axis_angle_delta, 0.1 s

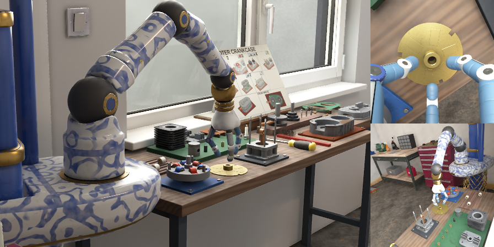R 586 299 50, 14 9 -99, 70 -71 4, 44, tips 0 -30 147, 26 15 147, -26 15 147. Base. Camera -354 -1316 567, 43 88 -22, 90 -44 1

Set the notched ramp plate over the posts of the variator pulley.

position: 0.1 0.0 -0.1; rotation: -0.25 0.97 0.00 0.5; gripper: 4.4; thumb: 0.0 0.0 0.0; index: 0.0 0.0 0.0; middle: 0.0 0.0 0.0
base: 0.0 0.0 0.0
